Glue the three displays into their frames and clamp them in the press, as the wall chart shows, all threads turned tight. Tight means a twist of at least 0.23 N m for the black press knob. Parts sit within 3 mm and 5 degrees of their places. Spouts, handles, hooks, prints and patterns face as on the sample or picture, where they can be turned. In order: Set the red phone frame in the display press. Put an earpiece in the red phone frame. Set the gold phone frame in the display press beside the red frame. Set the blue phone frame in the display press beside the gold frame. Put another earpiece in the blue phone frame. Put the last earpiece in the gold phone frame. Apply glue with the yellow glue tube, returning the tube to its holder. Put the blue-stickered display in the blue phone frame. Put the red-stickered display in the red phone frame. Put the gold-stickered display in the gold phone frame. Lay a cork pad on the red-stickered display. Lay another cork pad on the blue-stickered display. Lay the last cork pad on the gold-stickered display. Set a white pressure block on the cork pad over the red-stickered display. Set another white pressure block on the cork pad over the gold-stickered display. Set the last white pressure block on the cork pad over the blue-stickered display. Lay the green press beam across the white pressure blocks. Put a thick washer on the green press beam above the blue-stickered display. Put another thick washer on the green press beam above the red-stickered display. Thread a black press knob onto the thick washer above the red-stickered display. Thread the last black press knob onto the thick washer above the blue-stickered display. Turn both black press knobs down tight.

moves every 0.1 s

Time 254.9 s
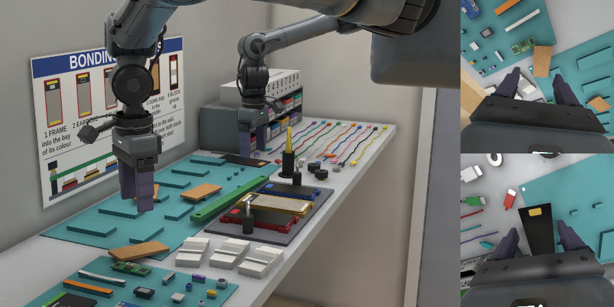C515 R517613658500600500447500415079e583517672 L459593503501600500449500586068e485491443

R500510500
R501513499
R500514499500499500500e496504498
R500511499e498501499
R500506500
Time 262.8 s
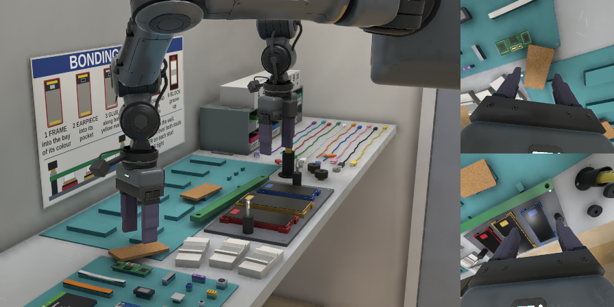C515 R529591596500600500569500573074e556492657 L459611508497600492439505579065e479500455

R519475545500517499500 L500501499500500500500
R519475545501517500500
R519476545501517500500e553483524
R519477545500517500500e555481518
R519478546500517499500e556490516
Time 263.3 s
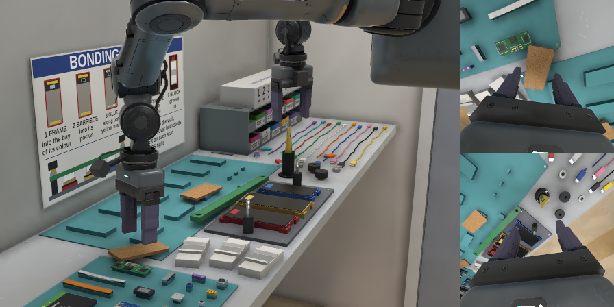C515 R539579619500600501587500549074e586482672 L459611507497600492439505579065e480501455

R519480545500517499500e554500513
R517484541500515500500e548506509 L500500500
R514490535501513500500e538507506
R510498524501509499500
R505502513500505499500
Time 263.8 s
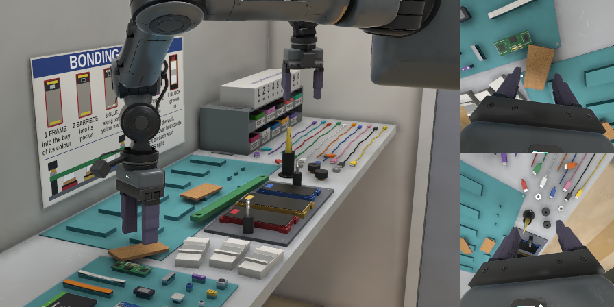C515 R548571641500600500597500523074e609485677 L459611508497600492439505579065e480501455

R502503506500502500500
hold
hold
hold
hold
L500504500
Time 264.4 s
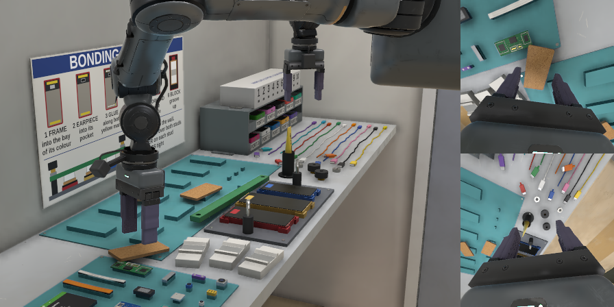C515 R549571643500600500598500520074e611486677 L459611508497600492439505579065e480501455

L500509499
L500513499501500501500
L500514499
L500511498
L499507500
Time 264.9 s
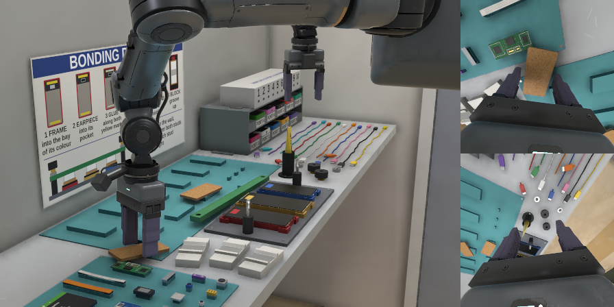C515 R549572643500600500598499520074e611486677 L459617507496600493439504579065e479504456

hold
L500501500
L500500500500500500484
hold
hold
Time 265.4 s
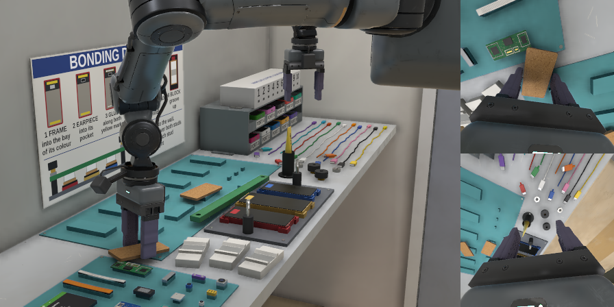C515 R549571643500600500598500520074e611486677 L458618507496600493439503579058e479505456

hold
hold
hold
L500496500500500500496
L501491502500501500500
L503486509500503500500
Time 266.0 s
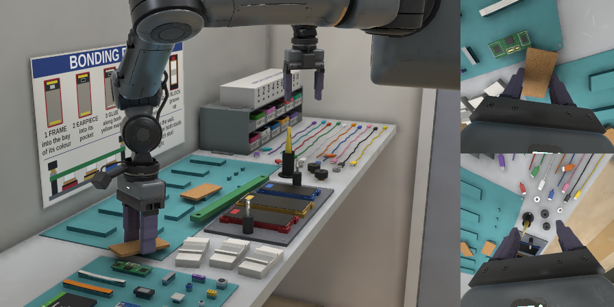C515 R549572643500600500598500520074e611486677 L459615508496600493440503580051e479504456

L505484518500506499500
L508485529500511499500
L513487538500514498500
L519489542501517498500
L523491543501519498500e494493531
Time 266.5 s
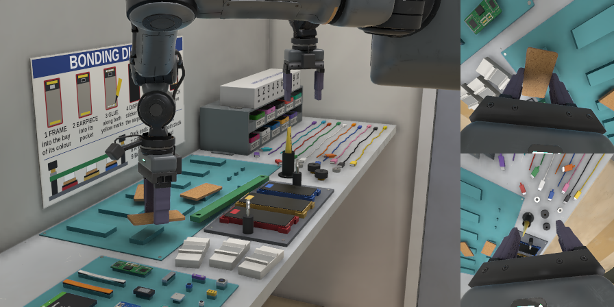C515 R549571643500600500598499520074e611486677 L466608526497600495462504592051e477501467

L529493540501520498500e496494534
L534495537501521498500e497495530
L539497530501522498500
L543498525502523498500
R500500500 L546501518502522498500
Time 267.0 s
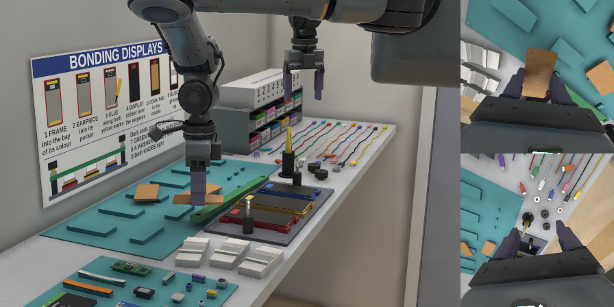C515 R549572643501600500598499520074e610485677 L484606543499600497499503600051e475499483

L548502511501521499500
L549503505501520499500
L548505501501518499500e502505519
L541507497501514499500e501506516
L531508495501511499500e500506512
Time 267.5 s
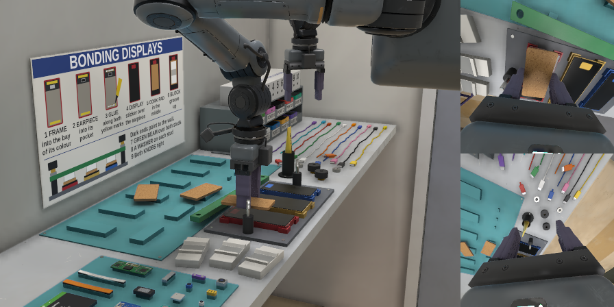C515 R549571643501600500598499520074e611486677 L510608545499600500534501594051e476502493

L519508497501507499500e501506507
L510508498500503499500e501507504
L505504499500501500500e501504503
Le499502500
hold
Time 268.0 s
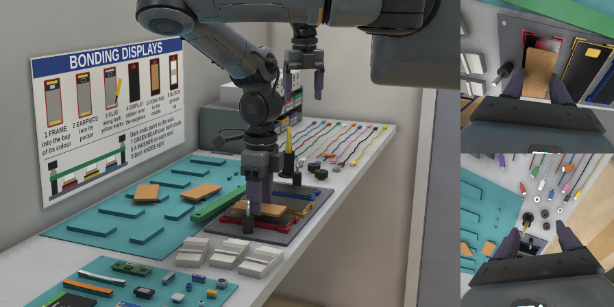C515 R549572643500600500598499520074e611486677 L516611545500600500541500591051e476504495

hold
hold
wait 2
L500502499501500501500
L500503499
L500505499501499500500
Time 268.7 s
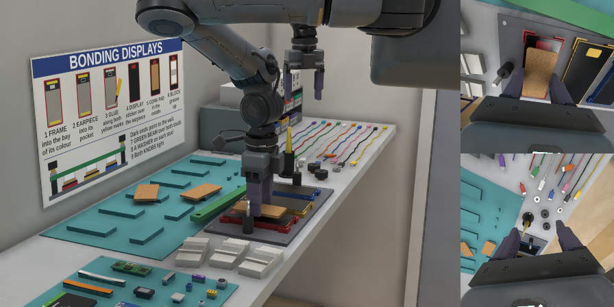C515 R549571643500600500598500520074e611486677 L516612544499600501541499591051e476505495

L500506500
L500505500
L500504500500500500510
L500503500500500500509
hold
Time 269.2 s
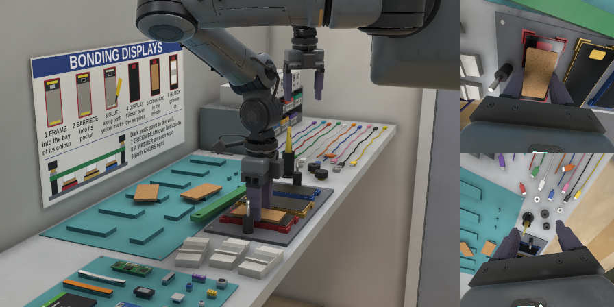C515 R549571643500600500598500520074e611486677 L516614544500600502540499592051e476507495

hold
hold
L500500499
hold
hold
hold
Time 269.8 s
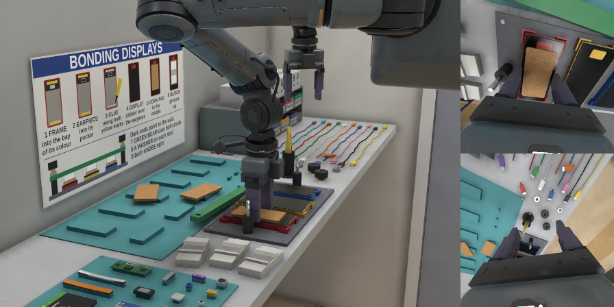C515 R549571643500600500598500520074e611486677 L516614544500600502540499592060e476507495

L500496500
L499491501
L495486506500495500500
L490484514500487500504
L483486523500479500500
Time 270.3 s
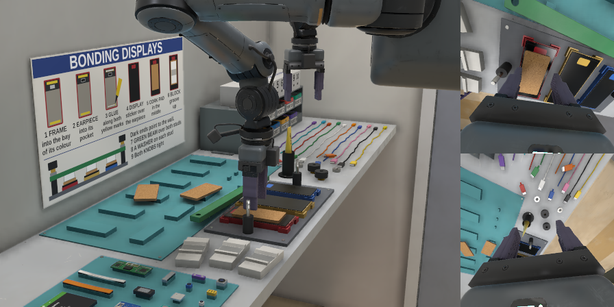C515 R549571643500600500598500520074e611486677 L513608548499600502527498596060e476503495

L477488531500472500500
L473491536500467499500e502498517
L472494538499465499500e504501521
L471497539499464500500e506504524
L471499539500464500500
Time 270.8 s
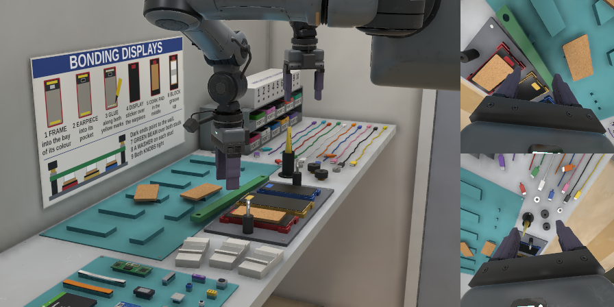C515 R549572643500600500598499520074e611486677 L498605569500600500463500593064e478503504

L471500539500465500500
L472503537500466500500
L477507531500471500500
L482510523500478500500
L488510514500486501500
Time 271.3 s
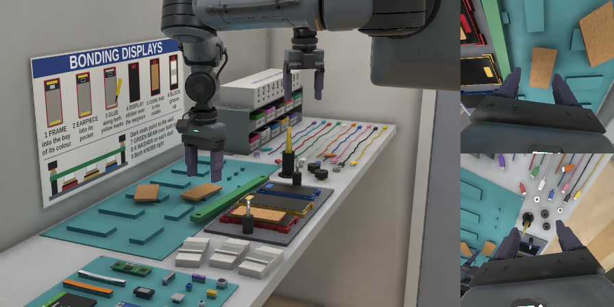C515 R549571643500600500598499520074e611486677 L485608586500600500420501560064e483510518

L494508507501493501500
L498505502
L499502501
hold
hold
hold
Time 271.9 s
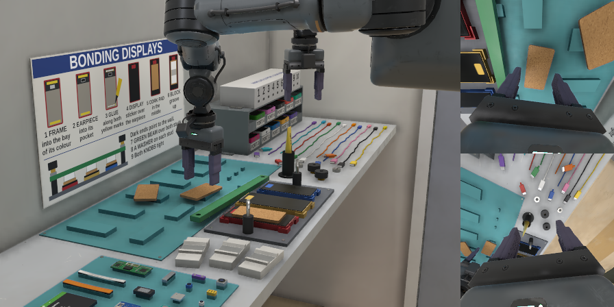C515 R549571643500600500598500520074e611486677 L484610587500600500418500557064e484512519

L500504500
L500509500
L500513500
L500515501
L500512500
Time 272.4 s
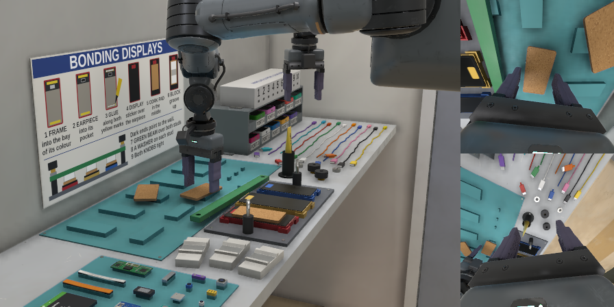C515 R549571643500600500598500520074e611486677 L484615587500600500418500558064e485515520

L500507500
hold
hold
L500500500500500500484
hold
hold
